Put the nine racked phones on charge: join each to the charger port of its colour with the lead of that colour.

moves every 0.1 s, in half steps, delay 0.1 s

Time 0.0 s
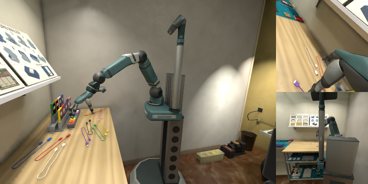C512 R421576440500600499420500440096t515488623i521606624m504606625e506488510

hold
Rm500498500
Ri498500500m500481499
Ri496500500m500456485
Ri495500500m501444462
Rm502457456
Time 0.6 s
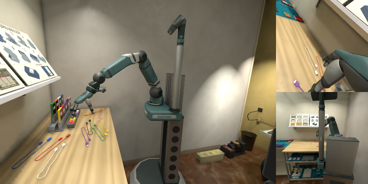C512 R421576440500600499420500440081t515488623i518606624m504563611e506488510

Ri498500500m502480467
Rm501495486
Rm501498493
Rm500500495
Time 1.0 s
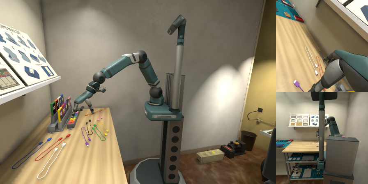C512 R421576440501600499420500440071t515488623i516605624m506543578e506488510

R500494500
R500480500e500482500
R500464500e500464500
R500454500e500456500
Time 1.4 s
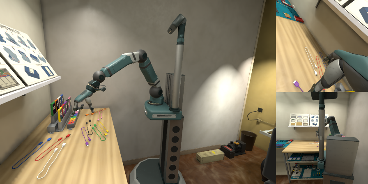C512 R421573440501600499420500440072t515488623i516605624m506544574e506487510

R500456500e500458500
R500466500e498460498
R500482500e498474498
hold
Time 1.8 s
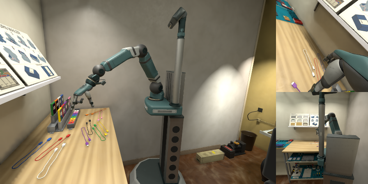C512 R421564440500600499420500440072t515488623i516605624m506544574e505476510

hold
hold
hold
R526506504504490506500t500502501i499498501
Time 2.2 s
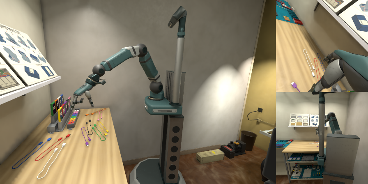C512 R421564440501600499420500440072t515488623i516605624m506544574e505477510

R557516506507476512500t500512501i499489501
R583524510509466517500i500489501
R597530513511460519500t500512501i500486497
R603532517514458521500t500508499i500487489
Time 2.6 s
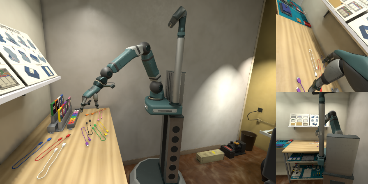C512 R436569442488599505436496423053t515500626i515592625m506544574e514471513

R604532521514456523500t500504498i501486483
R604534525514456523500t500506494i501489486
R604534527514456523500t500510486i501490492
R600536531514458523500t500511484i501490498
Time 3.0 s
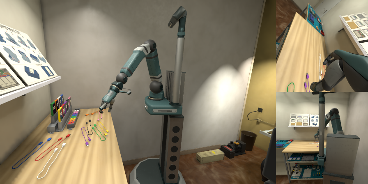C512 R455576447470595508461495408038t516507622i516577609m506544574e523468518

R597534533512458523500t501510487i501495500
R582530530510464521500t501510493i501496500
R562524526507472516500t501509497
R533514514505484508500t500501499i501496499
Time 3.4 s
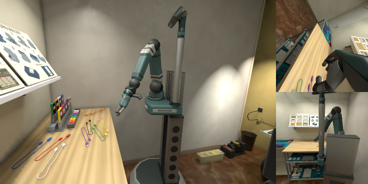C512 R474582455451587503491499400020t517522607i517569608m506544574e531465524

R512504503t500506498i501490496m500500497
Rt500501500i499500500m501500500
Rt500503500i499503501m500500501
B501500500
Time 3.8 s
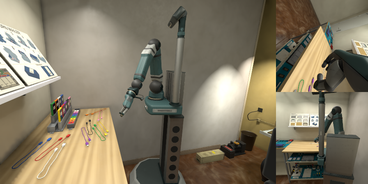C512 R475583455450587503494500400015t517525606i517566607m507543574e532465524

R500500500500500500500 B510500500
B525500500
B538500500
B543500500
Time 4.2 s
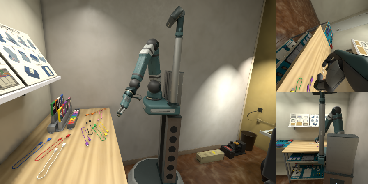C512 R466583455450586503494500400015t516525606i517568608m506544575e522465524

B537500500
B524500500
B508500499
B500500494
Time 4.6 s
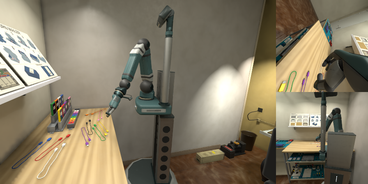C512 R454583454450587503494500400015t516526606i517568608m506544575e511465523

B498500486
B499500477
R496500500 B500500470
B500500463
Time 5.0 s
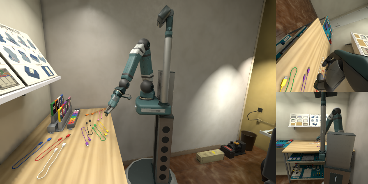C512 R451583458450587506489500401015t516526606i517568608m506544575e511465524

B500500456
R498500502 B500500449
B500500444
B500500438
